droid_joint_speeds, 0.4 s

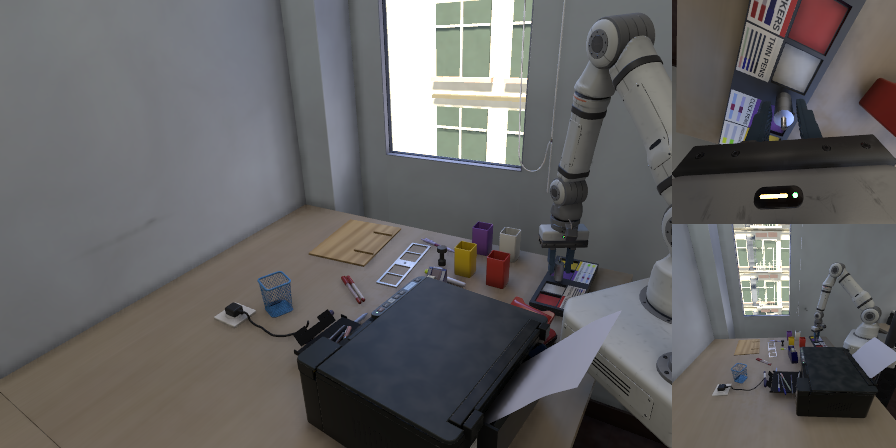R joints 4 39 131 1 10 -161, 445 -24 60, 0 0 -100, 39 92 0, 31. Torso joints 536. Base. Camera -523 786 785, 88 -20 -43, -26 -96 -9

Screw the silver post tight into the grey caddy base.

[0.00, 0.00, 0.00, -0.02, -0.01, -0.16, 0.72, 0.000, 0.000, 0.000, 0.000]
